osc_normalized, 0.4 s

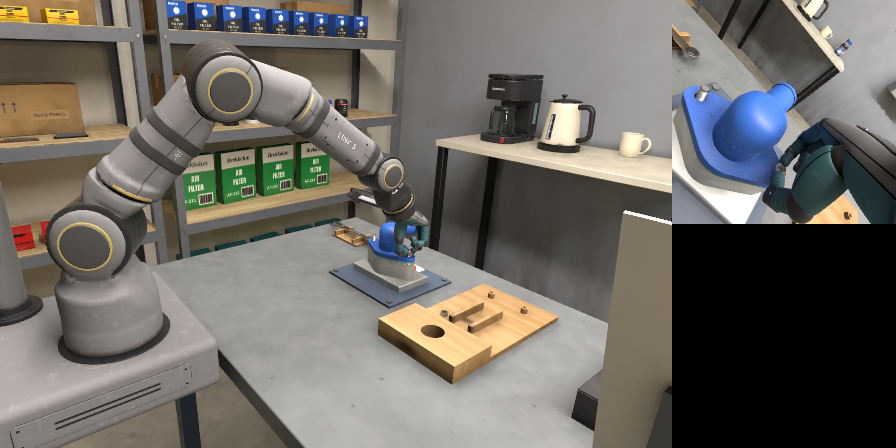R 595 -72 893, 0 0 -100, 100 2 0, 3, tips 16 28 90, 15 50 93, 5 37 62. Base. Camera -43 -661 1266, 57 75 -34, 80 -60 2

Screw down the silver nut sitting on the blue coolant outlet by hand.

[0.000, 0.000, 0.000, 0.000, 0.000, 0.000, 0.81, -0.057, -0.006, 0.001, 0.045, 0.005, -0.002, 0.000, 0.000, 0.000, 0.000, 0.000, 0.000]
